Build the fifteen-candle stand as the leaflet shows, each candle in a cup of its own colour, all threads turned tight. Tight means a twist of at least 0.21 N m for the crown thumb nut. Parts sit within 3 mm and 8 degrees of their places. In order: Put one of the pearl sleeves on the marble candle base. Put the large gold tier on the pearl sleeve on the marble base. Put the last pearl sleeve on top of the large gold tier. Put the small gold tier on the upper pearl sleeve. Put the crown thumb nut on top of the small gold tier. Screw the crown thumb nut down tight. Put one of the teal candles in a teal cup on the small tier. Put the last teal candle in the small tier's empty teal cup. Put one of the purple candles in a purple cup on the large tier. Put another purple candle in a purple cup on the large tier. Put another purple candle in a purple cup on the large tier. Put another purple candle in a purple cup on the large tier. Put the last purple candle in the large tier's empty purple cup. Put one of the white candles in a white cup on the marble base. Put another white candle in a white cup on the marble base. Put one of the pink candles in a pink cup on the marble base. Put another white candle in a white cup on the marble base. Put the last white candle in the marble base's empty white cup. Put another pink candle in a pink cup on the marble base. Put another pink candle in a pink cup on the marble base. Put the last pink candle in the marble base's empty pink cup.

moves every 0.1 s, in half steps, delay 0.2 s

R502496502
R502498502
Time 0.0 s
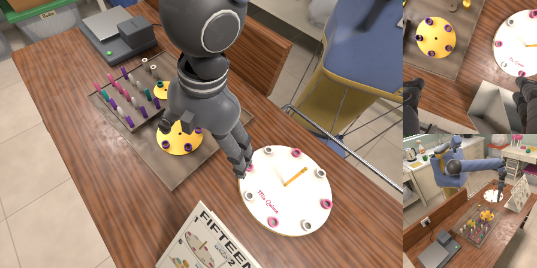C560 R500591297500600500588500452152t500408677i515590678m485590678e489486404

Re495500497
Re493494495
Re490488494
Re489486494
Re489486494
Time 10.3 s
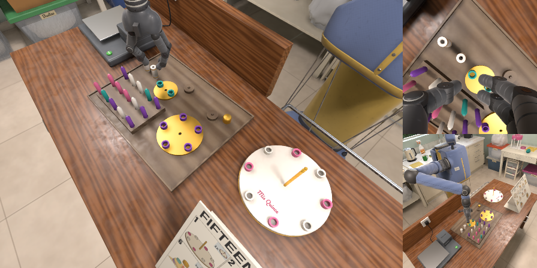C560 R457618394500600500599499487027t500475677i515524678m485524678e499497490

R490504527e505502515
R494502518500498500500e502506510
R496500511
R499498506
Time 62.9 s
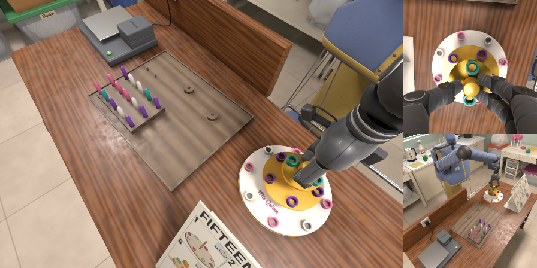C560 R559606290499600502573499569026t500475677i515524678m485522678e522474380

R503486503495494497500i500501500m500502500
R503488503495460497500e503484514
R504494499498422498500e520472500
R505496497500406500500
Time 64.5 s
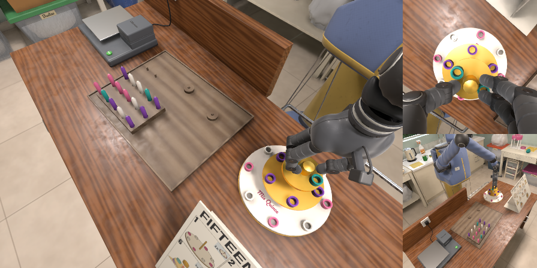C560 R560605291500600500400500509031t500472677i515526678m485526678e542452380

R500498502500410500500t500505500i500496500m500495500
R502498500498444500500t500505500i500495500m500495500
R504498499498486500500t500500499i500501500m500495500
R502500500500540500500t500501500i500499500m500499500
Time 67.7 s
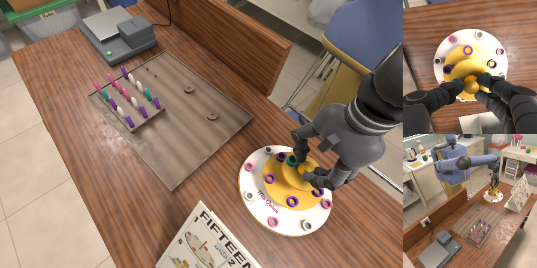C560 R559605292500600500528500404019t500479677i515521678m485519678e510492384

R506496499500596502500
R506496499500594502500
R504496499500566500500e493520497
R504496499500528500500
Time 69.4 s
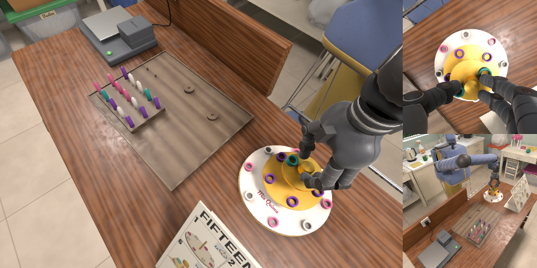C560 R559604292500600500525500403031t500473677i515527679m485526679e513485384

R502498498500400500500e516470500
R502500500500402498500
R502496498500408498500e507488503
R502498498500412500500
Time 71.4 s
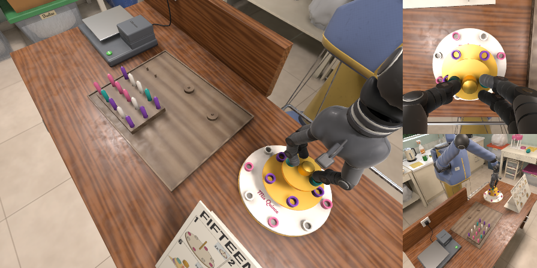C560 R560605291500600500428500570030t500473677i515526678m485526678e539454380

R502496500500400500500
R502498502500400500500t500506499i500496500m500496500
R502498502500398498500e543476489
R502498502500410498500t500506499i500496500
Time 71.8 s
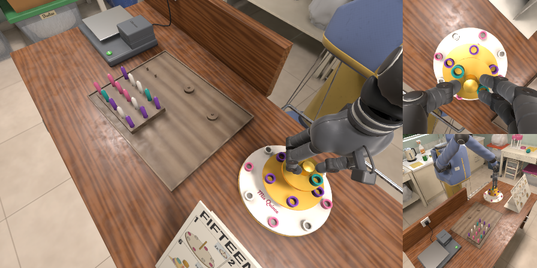C560 R560605291500600500400500502030t500473677i515526678m485526678e548448378

R502498500500450500500t500499500i500495500m500496500
R500500500500496500500t500499500i500499500m500496500
R502500500500548500500m500496500
R504500499500584500500m500496500
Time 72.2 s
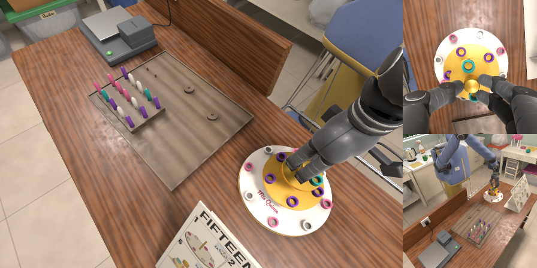C560 R560605291500600500412500453022t500477676i515523678m485521678e554444377

R502498498500600502500t500502500i500497500m500499500
R503498497500600502500t500506498i500495498m500498499e460530505
R503498497500600502500t500510497i500492498m500495498
R502498498500600502500m500494498
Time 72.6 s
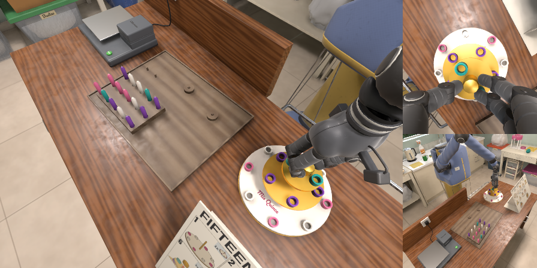C560 R560605291500600500401500513022t500476677i515522678m485519678e544450379

R500498498500600502500t500510497i500493498e462532504
R500498498500598502500
R500498498500600502500
R498498498500600502500e464534504
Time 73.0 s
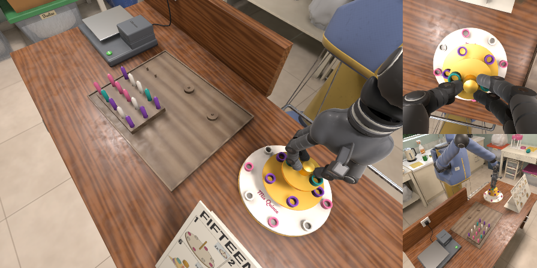C560 R560605291500600500436500577019t500477677i515520678m485517677e536457381

R498498498500600502500
R498498500500600502500e470532503
R498498500500600500500
R498498502502600502500e470534503
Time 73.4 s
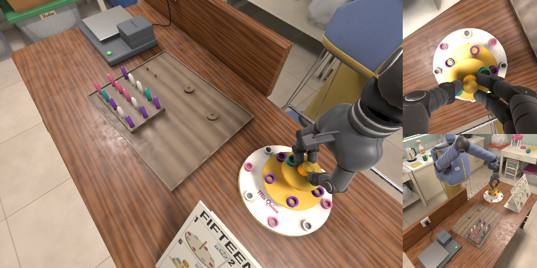C560 R560605290500600500506500600019t500477677i515520678m485517678e529464382

R498498502502600502500
R498498502500600502500e476532501
R499498504500598502500
R499498504502600502500
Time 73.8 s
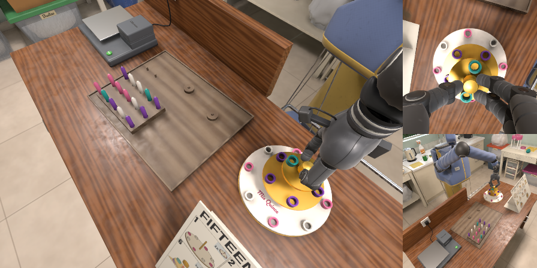C560 R559605290500600500573500569019t500478677i515520678m485518678e522471383

R501498504502600500500e478534501
R501498506500600500500
R503498505500600502500
R503498505502598502500e483530496
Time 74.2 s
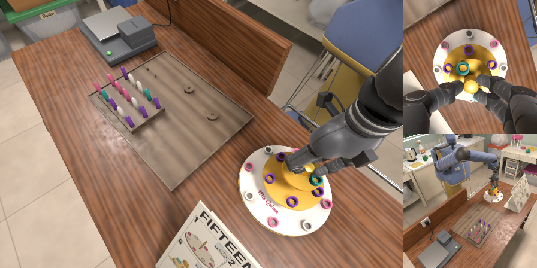C560 R559605291500600499600500500019t500478676i515521678m485519678e517478384

R505498503502598500500m500492497
R505498503502596500500e484530500
R505500503502596502500
R507498503500594502500
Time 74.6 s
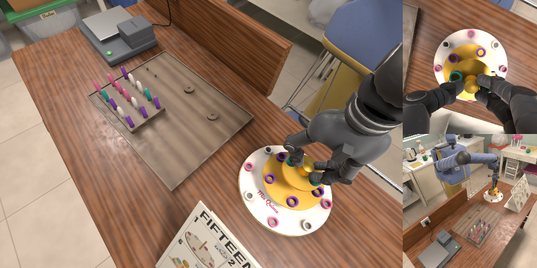C560 R559605291500600500574500432019t500479676i515521678m485519678e513484385

R506498501500594500500e485530499
R506498501500596500500
R506498501500596500500
R506498499500594500500e491526496
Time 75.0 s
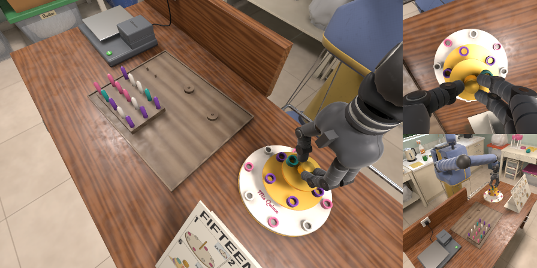C560 R559605292500600500511500401019t500479676i515521678m485519678e510490384

R506498499502588502500
R506498499500554502500
R504498499500520500500
hold
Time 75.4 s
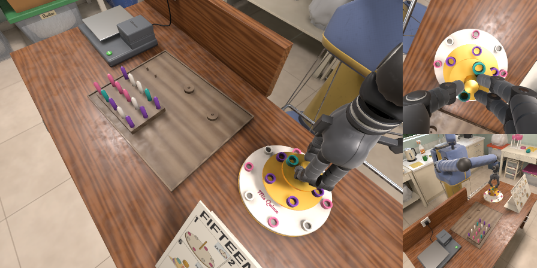C560 R560605292500600500448500415019t500479676i515521678m485519678e509495383

hold
Rt500506498i500494498m500494498e504490501
R504496499500494500500t500502499i500498499m500498499e511472502
R504496499500464500500t500499500i500501500m500501500e517458502
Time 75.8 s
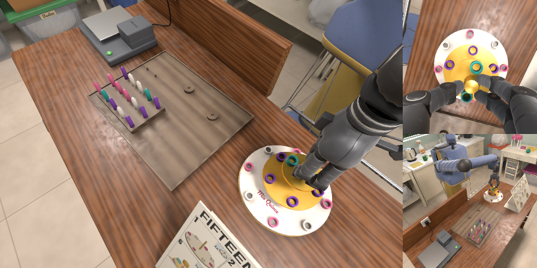C560 R560605292500600500444500417019t500479676i515521678m485519678e509494384

R502496500500432500500t500498500i500502500m500502500
R502498500500416500500t500497500i500503500m500503500e513472503
R502498500500410498500t500496500i500504500m500504500
R500498500500406500500i500503500e513474503
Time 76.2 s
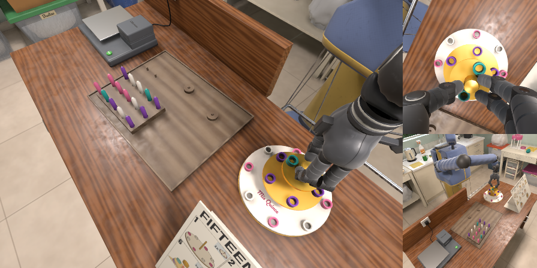C560 R560604292500600500476500403022t500477676i515523678m485521678e513486384

R500498500500404500500m500503500
R502498500500404500500t500499500e515472501
R502498498500408498500
R500498498500414498500t500499500e504490501
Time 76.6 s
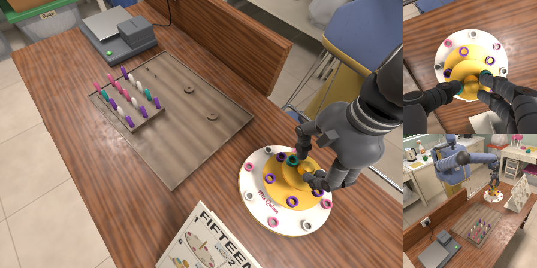C560 R559605292500600500545500411029t500474676i515526678m485525678e516480384

R500498498500414500500
R502498498498408500500
R504498499500402500500
R504498499500400500500e522472497
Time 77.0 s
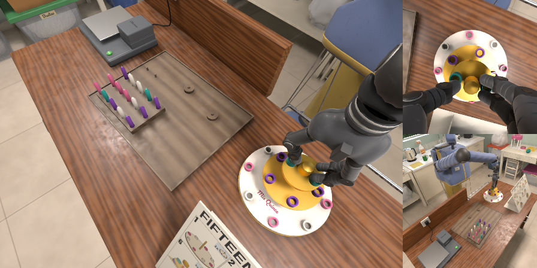C560 R559605291500600500591500458031t500473676i515526678m485526678e519476384

R502498498500400500500
R503496497500400500500e524470497
R503498497500402498500
R503496497500400498500e526470496
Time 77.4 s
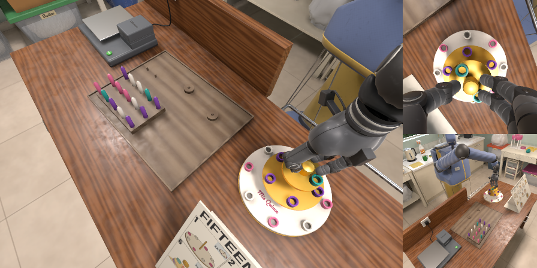C560 R559605291500600500595500532031t500473676i515526678m485526678e524469383

R502498500500400500500
R504496499498400500500
R504498499500400498500e528472496
R504498499500400498500
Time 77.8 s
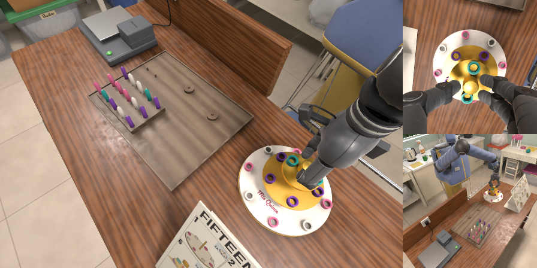C560 R559605291500600500548500588031t500473676i515526678m485526678e530462382

R504498499500400500500e533470493
R504498501498400500500
R504498501500400498500e533470493
R504498501500400498500
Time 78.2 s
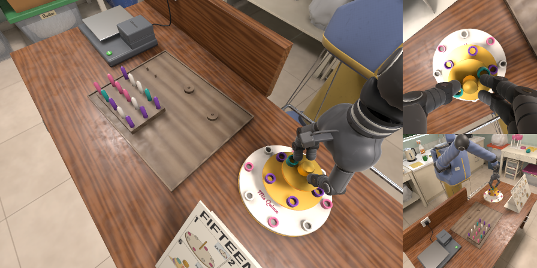C560 R559605290500600500475500597031t500473676i515526678m485526678e538455381

R504498501500402500500
R502498502500400500500e539476491
R502498502500400498500
R502498502500400498500e539476491
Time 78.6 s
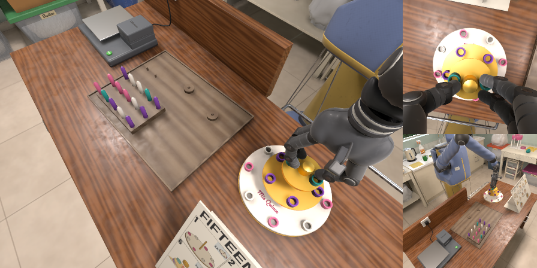C560 R560605291500600500415499553031t500473676i515526678m485526678e547449378

R502496502498402498500t500505500i500494500m500495500
R502498502500400500500
R500498502500412500500t500505500i500494500m500495500
R502500500500450500500t500505500i500499499m500495500
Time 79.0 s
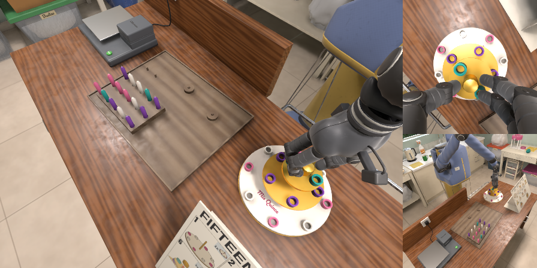C560 R560605291500600500402500481026t500475676i515524678m485523678e556443377

R504500499500498500500t500499500m500495500e470516505
R504500499500548500500m500495500e441532511
R502500498500584500500t500503499i500496499m500498499
R503498497500600500500t500509498i500494499m500496498
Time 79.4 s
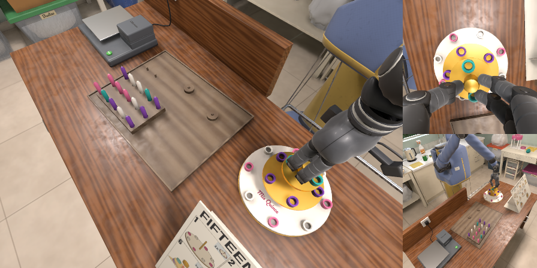C560 R560605291500600500409500458022t500477677i515523678m485520679e552445377

R503498497500602502500t500513496i500492498m500495497
R502498498500600502500m500494497e460530505
R501498496500600502500m500495498
R499498496500600502500
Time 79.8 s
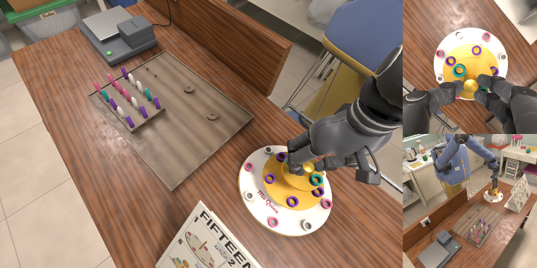C560 R560605291500600500405500530019t500478677i515521678m485517677e542451380

R500498498500600502500e462534504
R498498498500600502500
R498498498500600502500e466534503
R498498500500602502500
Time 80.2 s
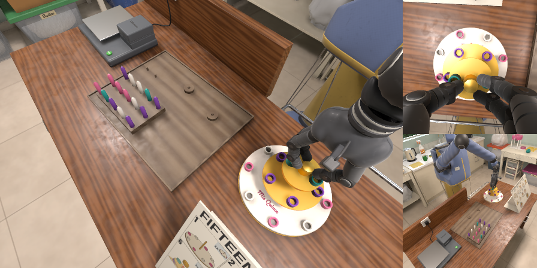C560 R560605291500600500450500587018t500478677i515521678m485517677e534458381

R496498501500600502500e470534503
R496498501502600502500
R498498502502600502500e472534502
R499500504500600502500
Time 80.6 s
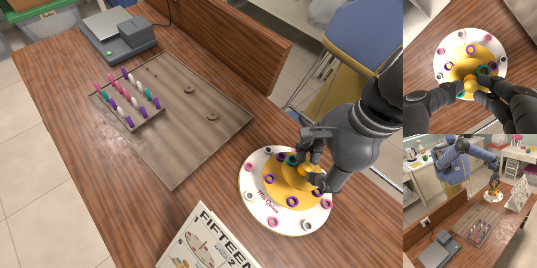C560 R560605290500600499523500597018t500478677i515521678m485517677e527465382

R499500504500600502500e472534502
R499500504502600502500
R499500504502600502500
R501502504502600502500t500506498i500498499m500497499e476536501
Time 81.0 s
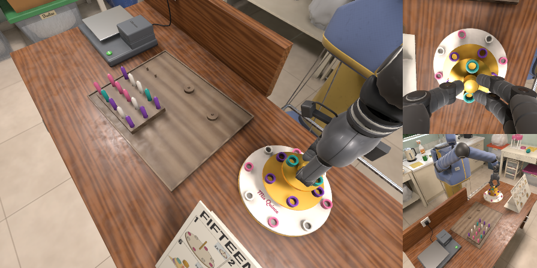C560 R559604290500600499584500555017t500479676i515520678m485517677e521472383

R503502503500598500500t500504499i500499500
R505502503500592500500e490516500
R503502503502590502500
R505502503502592502500e490522494
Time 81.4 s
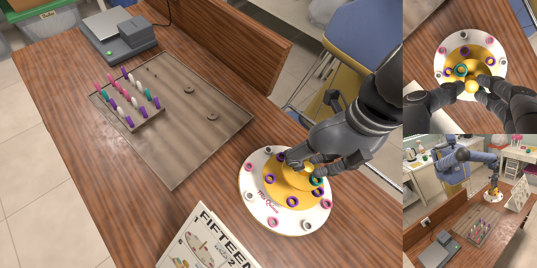C560 R559604291500600499599500484017t500480676i515520678m485519677e517478385

R505502503502594500500m500496499
R505502503500594500500e482532500
R504502501500594500500
R506502501502594502500
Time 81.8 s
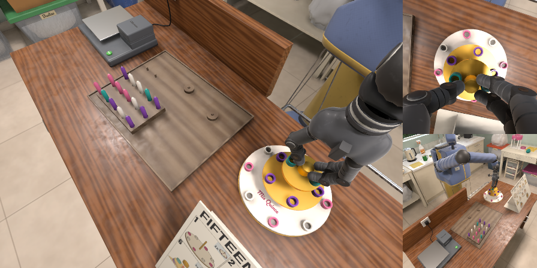C560 R559604291500600500565500424017t500480676i515520678m485519678e514483385

R506502501502596502500e487530495
R506502499500596500500
R506500499500596500500e487528499
R504502499500594500500
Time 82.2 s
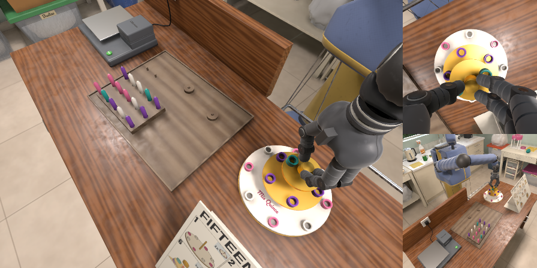C560 R559604292500600500500500400017t500480676i515520678m485519678e511489384

R504502499500568502500
hold
R504502499502506500500
hold
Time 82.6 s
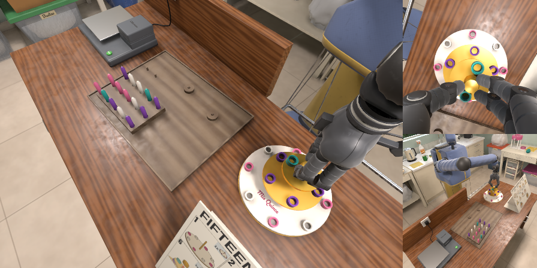C560 R560604292500600500446500416017t500480676i515520678m485519678e509493384

hold
R504500499e504490501
R504500499500492500500t500502500i500499500m500498500e513470501
R502500500500464500500t500499500i500501500m500501500e521456502
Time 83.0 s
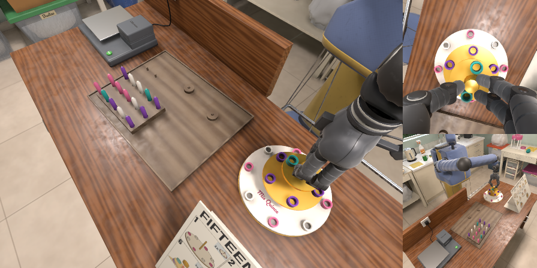C560 R560604292500600500445500416017t500480676i515520678m485519678e510492384

R502500500500432500500t500498500i500502500m500502500
R502500500500414500500t500497500i500503500m500504500e515472501
R502500500500408500500t500496500i500504500m500505500
R500498502500406500500t500495500i500504500m500505500
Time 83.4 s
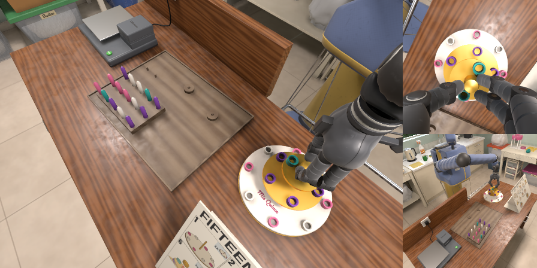C560 R559605291500600500476500403021t500478677i515522678m485520678e514484384

R502498500500408500500e513474503
R500496498498410498500
R502496498500408500500e504490501
R502498500500404500500
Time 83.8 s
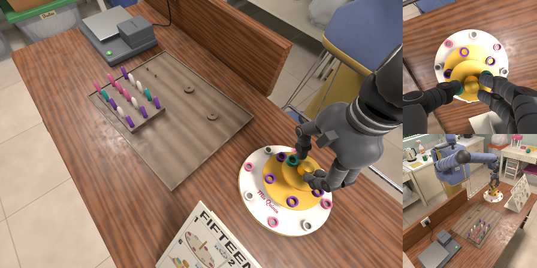C560 R559605291500600500544500410030t500473677i515526678m485525678e517478384

R502498498500402500500e516478497
R500498498500402500500
R503498497500400500500e522472497
R503498497500400500500
